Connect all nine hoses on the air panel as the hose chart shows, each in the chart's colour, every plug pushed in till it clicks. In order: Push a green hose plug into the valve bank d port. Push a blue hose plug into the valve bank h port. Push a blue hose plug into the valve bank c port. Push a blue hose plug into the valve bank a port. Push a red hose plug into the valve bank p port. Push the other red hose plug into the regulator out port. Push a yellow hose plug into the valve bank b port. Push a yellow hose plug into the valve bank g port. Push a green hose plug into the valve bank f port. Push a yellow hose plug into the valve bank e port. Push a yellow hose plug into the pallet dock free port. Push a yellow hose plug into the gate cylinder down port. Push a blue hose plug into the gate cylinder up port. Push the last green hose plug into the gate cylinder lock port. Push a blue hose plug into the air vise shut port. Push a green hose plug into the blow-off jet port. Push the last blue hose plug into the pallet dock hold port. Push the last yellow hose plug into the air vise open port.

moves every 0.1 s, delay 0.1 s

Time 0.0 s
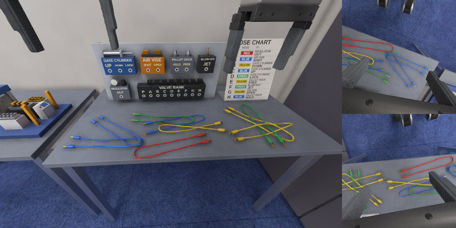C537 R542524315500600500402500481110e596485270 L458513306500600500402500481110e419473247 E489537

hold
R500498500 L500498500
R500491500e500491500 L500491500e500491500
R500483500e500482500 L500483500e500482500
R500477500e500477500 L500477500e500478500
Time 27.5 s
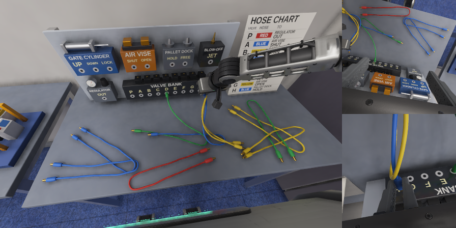C552 R537605357492586551401500485014e596525297 L464506311500600500401500487110e421466255 E493552

R501524517e484511511
R498518514
R498512510
R499508506
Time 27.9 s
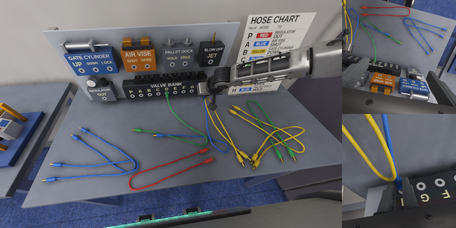C552 R538615364494586551401500487014e590529301 L464506311500600500401500487110e421466255 E493552

hold
hold
hold
hold
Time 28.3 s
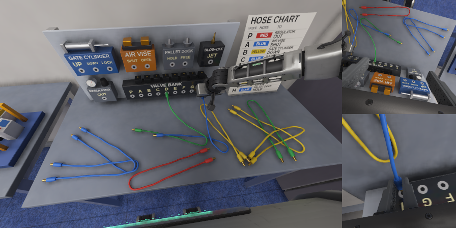C552 R537616365493586551401500487014e590529301 L464506311500600500401500487110e421466255 E493552

R499500502
R499500505
R499500507
R499500507
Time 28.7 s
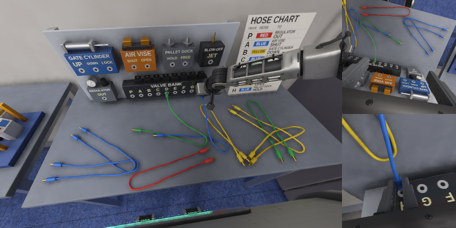C552 R537616367493586551401500487014e589530302 L464506311500600500401500487110e421466255 E493552

R499500507
R499499509
R499498511
R498498512
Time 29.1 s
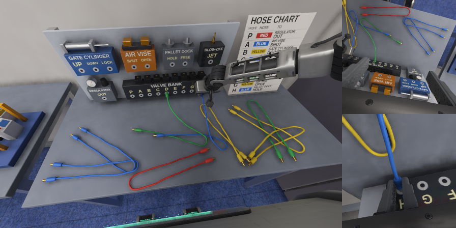C552 R537616370494586550401500487014e587530303 L464506311500600500401500487110e421466255 E493552

R498497514
R498496513
R499497513
R499497512
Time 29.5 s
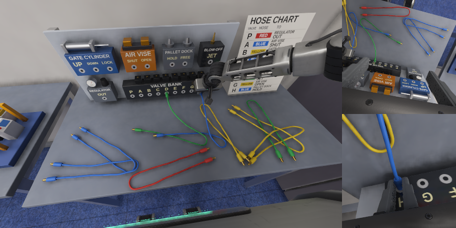C552 R536616373494587549401500487014e585530304 L464506311500600500401500487110e421466255 E493552

hold
hold
R500498503
R500499499
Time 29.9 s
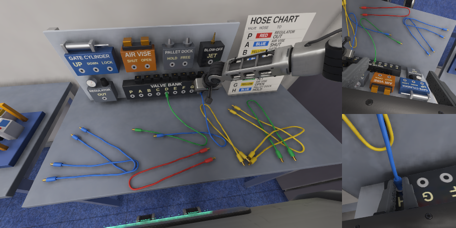C552 R536616372494586550401500487014e585530303 L464506311500600500401500487110e421466255 E493552

R500500498
R500499499501500500517
hold
R500499499
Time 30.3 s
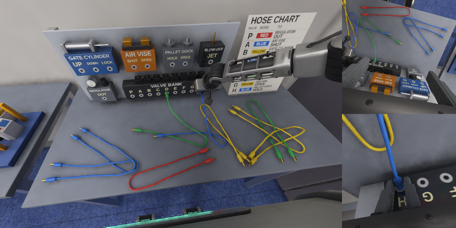C552 R536616372494586551401500487031e586531303 L464506311500600500401500487110e421466255 E493552

hold
hold
hold
R501495495
R502489489
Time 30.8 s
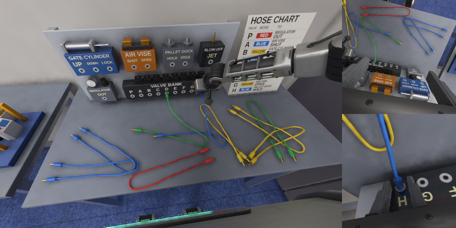C552 R537614370494586551401500487031e587530303 L464506311500600500401500487110e421466255 E493552

R504484482
R508481477500501500500
R516479474500504500500
R524479474499506500500
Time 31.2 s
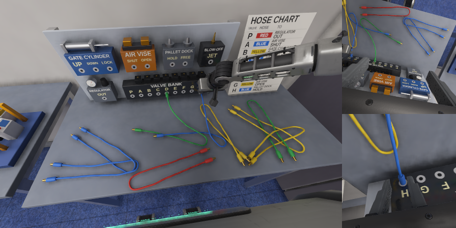C552 R542606360495585552400500491031e595525297 L464506311500600500401500487110e421466255 E493552

R532480476499507500500
R538481478499509500500
R541481480499510500500
R542480481499510500500
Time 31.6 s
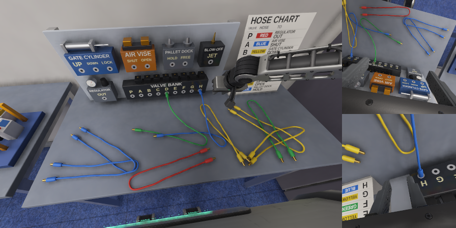C552 R556598352501586551400500502031e609523285 L464506311500600500401500487110e421466255 E493552

R543480481499510500500
R542481481499510500500
R537483484499509500500
R531486487499508500500
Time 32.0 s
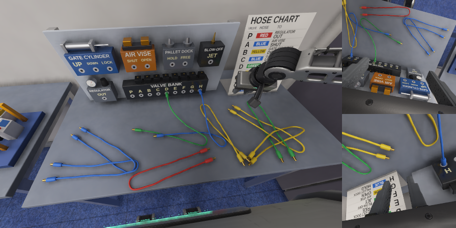C552 R573590344508586550401499516031e620524270 L464506311500600500401500487110e421466255 E493552

R522490491500505499500
R514494494500503499500
hold
R502499499
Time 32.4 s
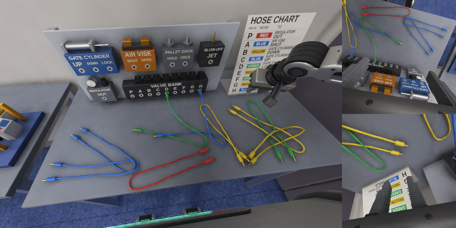C552 R580587341511586549402500522031e623525263 L464506311500600500401500487110e421466255 E493552

hold
R500500500
hold
L502501500500500499500
L506502500500499497500
L511504499499497493500
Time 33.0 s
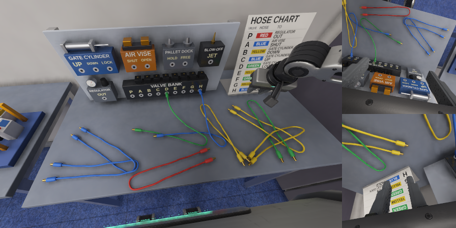C552 R580587341511586549402500522031e623525263 L465507311502600500401502487110e421466255 E493552

L517505499498495489500
L523505499497493485500e493503502
L529504498496490482500e493503501
L534502496494488478500e490505502
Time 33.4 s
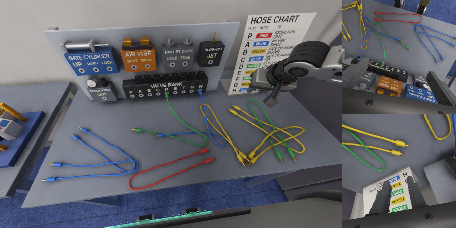C552 R580587341511586549402500522031e623525263 L473509310519598498404518478110e418468256 E493552

L538498495491485475500e487507503
L541493495488482472500e486508503
L542486496484479470500e485510503
L540479499480476468500e484511503
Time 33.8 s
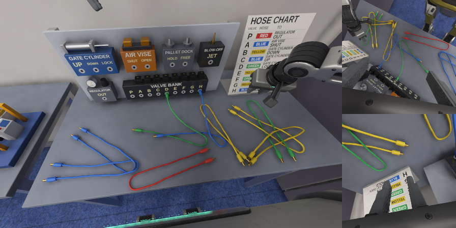C552 R580587341511587549402500522031e623525263 L490507309555583494425546452110e413471257 E493552

L536472503475474467500e483512503
L530467507470472466500e482513503
L522465513464470466500e481514503
L512465521459469466500e481515502
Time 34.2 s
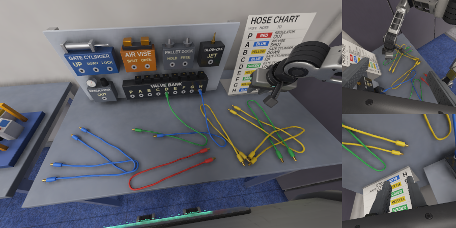C552 R580587341511586549402500522031e623525263 L504495310589545498476543413110e406476258 E493552

L502469529455469467500
L491477535451470468500
L482489539448471469500
L474503540445471470500
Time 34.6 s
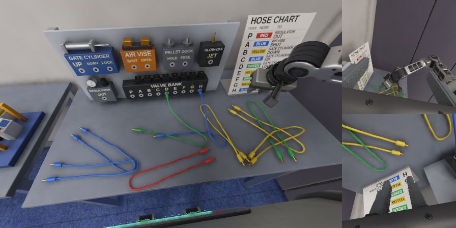C552 R580587341511586549402500522031e623525263 L502483326595503530529464411110e398483259 E493552

L469518538444472471500
L466533533444473473500
L465546525443474476500
L466555514444475479500e487513495
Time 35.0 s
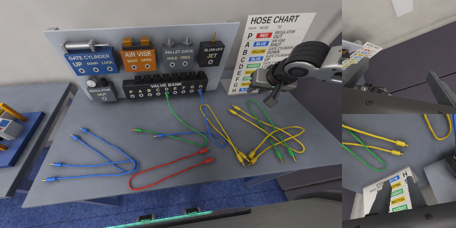C552 R580587341511587549402500522031e623525263 L488496339577508563523404484110e391490258 E493552

L468561501446475481500e485517496
L471567490448477484500e487516496
L474565480451478487500e489514495
L479562470453480490500e490513495
